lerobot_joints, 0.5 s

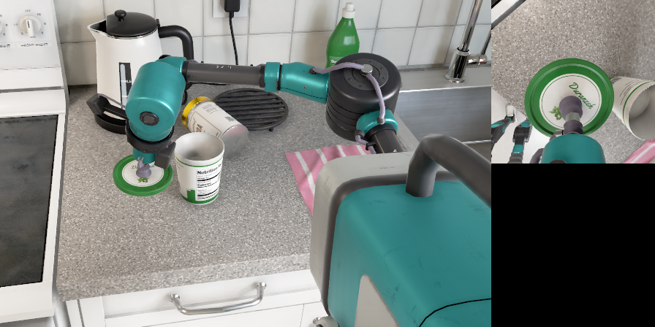R joints -46 132 64 77 -90 73 7, 551 -284 118, 34 -15 -93, 31 -91 26, 0. Torso joints 437. Camera 40 244 685, 41 -69 -60, -84 -54 5
{"j1.pos": -45.6, "j2.pos": 131.8, "j3.pos": 64.4, "j4.pos": 76.9, "j5.pos": -89.7, "j6.pos": 72.9, "j7.pos": 6.7, "grip.pos": 0, "t1.pos": 437.3}

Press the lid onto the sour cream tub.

{"j1.pos": -39.5, "j2.pos": 125.4, "j3.pos": 63.3, "j4.pos": 80.2, "j5.pos": -91.3, "j6.pos": 74.5, "j7.pos": 3.1, "grip.pos": 0, "t1.pos": 437.3}
